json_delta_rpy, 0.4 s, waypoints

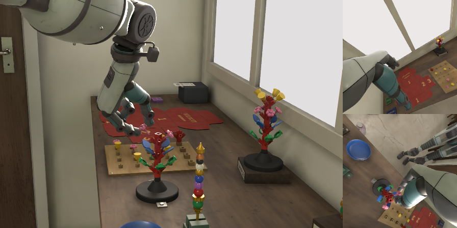R 639 -256 170, 56 32 -76, -82 8 -57, 6, tips 22 39 153, 24 75 155, 9 56 79. L 610 251 537, 0 0 -100, -100 0 0, 119, tips 22 14 152, 30 -130 154, 6 -130 154. Camera 481 -1182 463, 23 93 -27, 97 -24 2

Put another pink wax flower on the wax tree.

{"right": {"position": {"x": 4.7, "y": 2.2, "z": -6.1}, "rotation": {"roll": -1.0, "pitch": 0.2, "yaw": -0.7}, "grip": 0.00, "thumb": {"thumb_x": 1.3, "thumb_y": 10.0, "thumb_z": -2.4}, "index": {"index_x": 1.4, "index_y": -9.6, "index_z": -3.2}, "middle": {"middle_x": 0.0, "middle_y": 0.1, "middle_z": 0.1}}, "left": {"position": {"x": 0.2, "y": 0.1, "z": -0.2}}}
